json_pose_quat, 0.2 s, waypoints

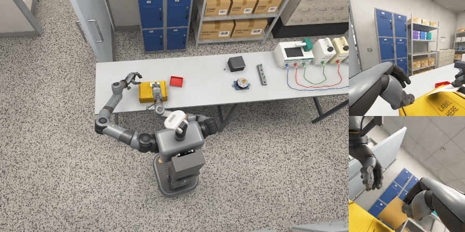R 563 28 1078, 85 -17 -50, 49 -8 87, 0, tips 17 40 122, 24 51 124, 6 52 124, -14 43 57. L 656 127 1064, -2 -69 -72, -88 35 -32, 26, tips 17 -25 124, 25 -68 124, 6 -68 124, -13 -40 67. Base. Camera -316 195 2639, 35 -14 -93, -30 -95 3
{"right": {"position": [0.563, 0.028, 1.078], "rotation": [0.391, 0.665, 0.554, 0.313], "gripper": 0.000, "thumb": [0.017, 0.040, 0.122], "index": [0.024, 0.051, 0.124], "middle": [0.006, 0.052, 0.124], "ring": [-0.014, 0.043, 0.057]}, "left": {"position": [0.656, 0.127, 1.064], "rotation": [0.197, 0.472, -0.799, 0.317], "gripper": 0.026, "thumb": [0.017, -0.025, 0.124], "index": [0.025, -0.068, 0.124], "middle": [0.006, -0.068, 0.124], "ring": [-0.013, -0.040, 0.067]}, "base": [0.000, 0.000, 0.000]}

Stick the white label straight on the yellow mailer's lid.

{"right": {"position": [0.564, 0.028, 1.072], "rotation": [0.391, 0.666, 0.554, 0.312], "thumb": [0.020, 0.053, 0.117], "index": [0.023, 0.042, 0.120], "middle": [0.006, 0.047, 0.122], "ring": [-0.013, 0.042, 0.057]}, "left": {"thumb": [0.016, -0.026, 0.124], "index": [0.025, -0.068, 0.125], "middle": [0.006, -0.068, 0.125]}}
